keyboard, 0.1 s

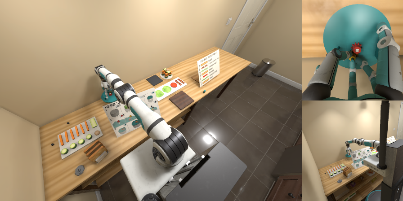R -400 772 716, 0 100 2, -94 0 35, 12, tips 0 -15 146, 91 -30 145, 8 12 145, -7 11 146, -96 -31 142. Base. Camera 1740, 0 79 62, 100 0 0

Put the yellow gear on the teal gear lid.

> z2 thumb 0 -2 0 middle 1 2 0 ring -1 2 0
